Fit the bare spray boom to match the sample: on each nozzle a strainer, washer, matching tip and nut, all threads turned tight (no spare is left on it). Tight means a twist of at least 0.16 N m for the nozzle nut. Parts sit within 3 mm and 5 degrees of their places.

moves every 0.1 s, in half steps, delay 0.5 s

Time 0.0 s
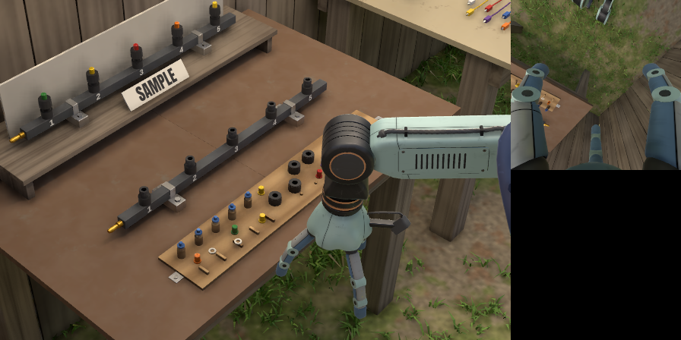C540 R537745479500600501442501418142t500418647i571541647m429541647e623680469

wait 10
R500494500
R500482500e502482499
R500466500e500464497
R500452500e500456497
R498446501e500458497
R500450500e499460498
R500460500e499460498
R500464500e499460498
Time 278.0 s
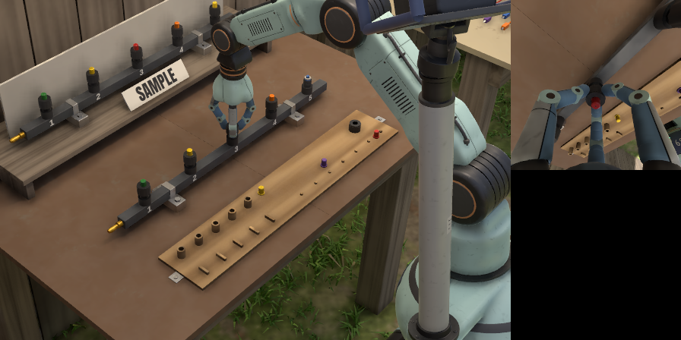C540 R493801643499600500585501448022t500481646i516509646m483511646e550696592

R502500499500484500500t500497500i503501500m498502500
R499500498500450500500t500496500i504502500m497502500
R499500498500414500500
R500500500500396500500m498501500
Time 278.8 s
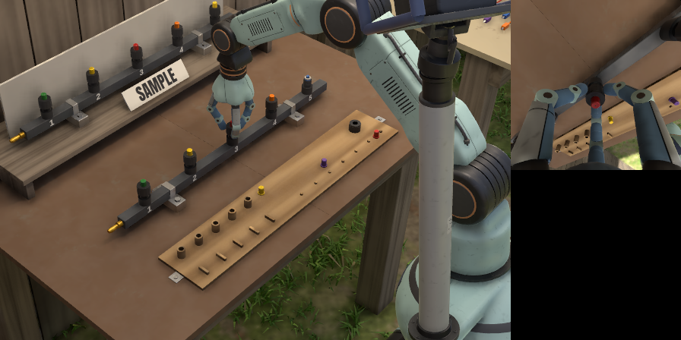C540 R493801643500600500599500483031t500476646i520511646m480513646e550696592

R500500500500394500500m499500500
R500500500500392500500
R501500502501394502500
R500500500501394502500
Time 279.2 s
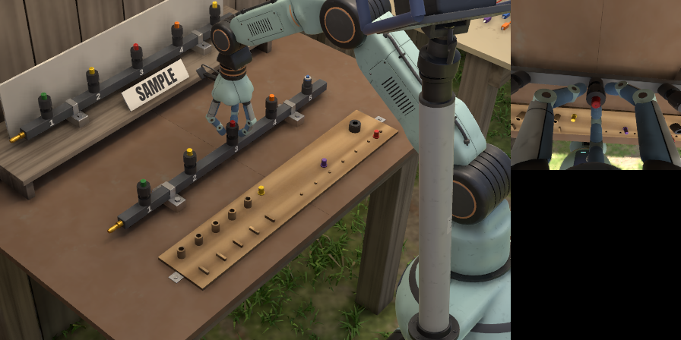C540 R493801643500600500587500550033t500475646i521512646m479513646e550696592

R500500500500392500500
R500500500500392500500
R500500500500396500500
R500500500500394500500
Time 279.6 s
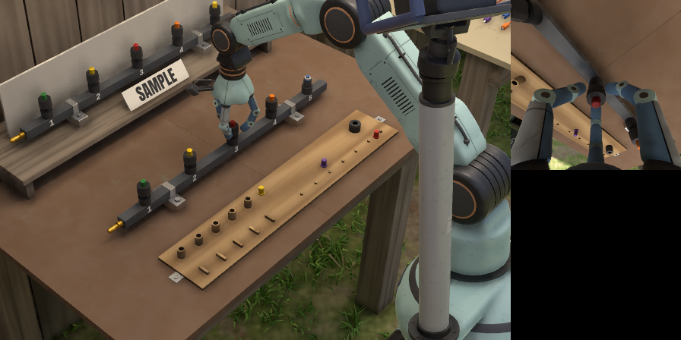C540 R493801643500600500516500599035t500474646i522512646m478513647e550696592

R500500500500392500500
R500500500501392502500
R500500500501392502500
R500500500500396500500
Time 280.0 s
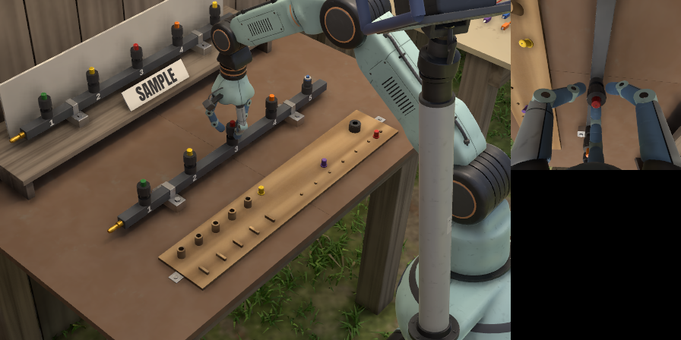C540 R493801643500600500441500580035t500474646i522512646m478513647e550696592

R498500501502396499500
R498500501502392499500
R500500500500394500500
R502500499500394500500
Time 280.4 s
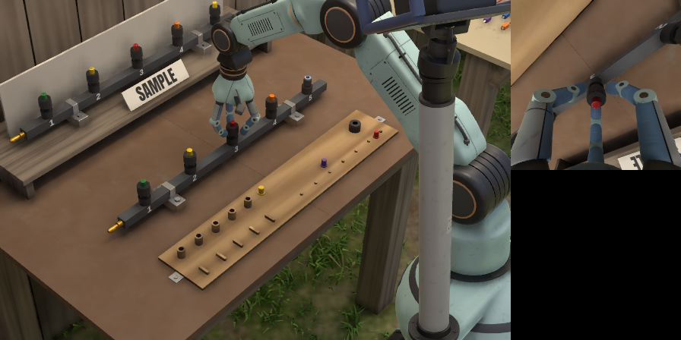C540 R493801643500600500403500523035t500474646i522512646m478513647e550696592

R500500500501392502500
R500500500501392502500
R500500500500394500500
R500500500500394500500
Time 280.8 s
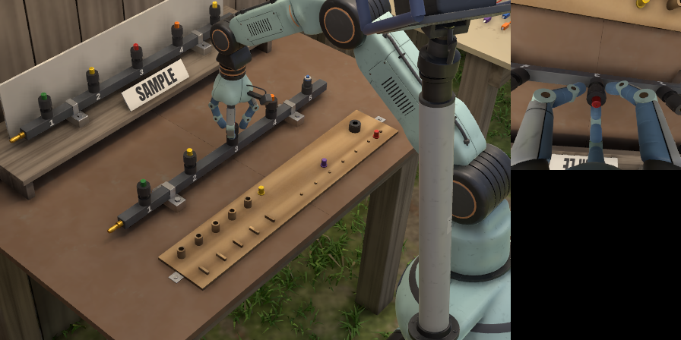C540 R493801643500600500421500439035t500474646i522512646m478513647e549696592

R500500500500400500500
R500500500500440500500
R500500500500478500500
hold
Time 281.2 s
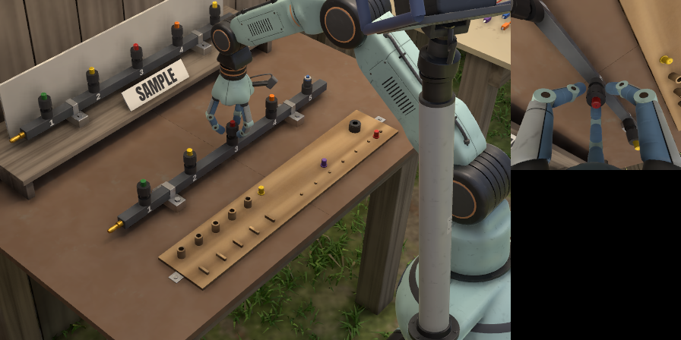C540 R493801643500600500488500401035t500474646i522512646m478513647e550696592

hold
R500500500500502500500t500505500i496498500m504497500
R500500500500506500500
R500500500500506500500
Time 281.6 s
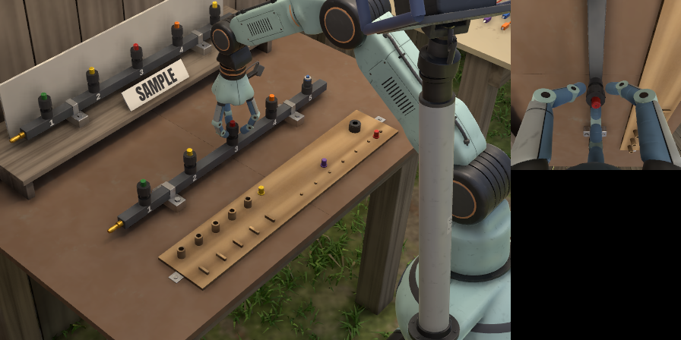C540 R493801643500600500535500406035t500474646i522512646m478513647e550696592

R500500500500506500500t500502500i496498500m504498500
R500500500500508500500t500499500i496498500m500500499
R500500500500518500500t500504499i496498499m505497498
R500500500500552500500t500512495i487493493m514491493
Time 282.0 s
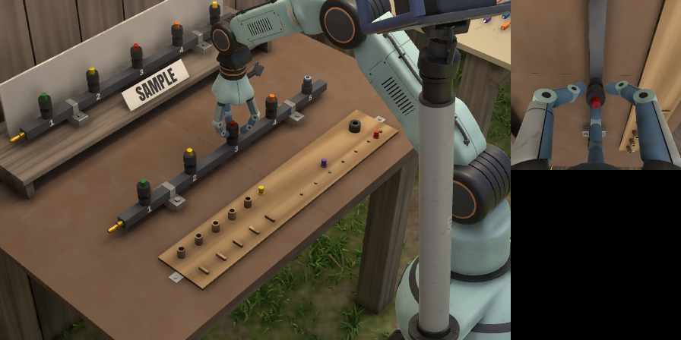C540 R493801643500600500533500406029t500478646i520511646m480511647e550696592

R500500500500586500500t500514494i486493492m516490492
R500500500500602500500t500514493i483492490m518488490
R500500500500606500500t500515492i481491489m520486488
R500500500500606500500t500517491i478490487m522485486
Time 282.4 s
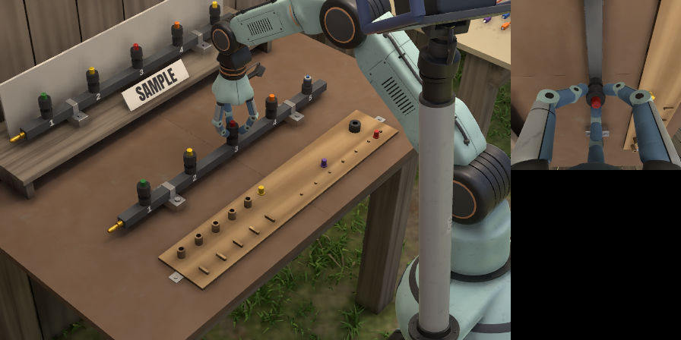C540 R493801643500600500528500404028t500478647i518510647m481511647e550696592

R500498500499606498500t500519491i476489485m524483484
R500498500499608498500t500519490i475488484m525482483
R498500501500606500500
R500498500500608500500
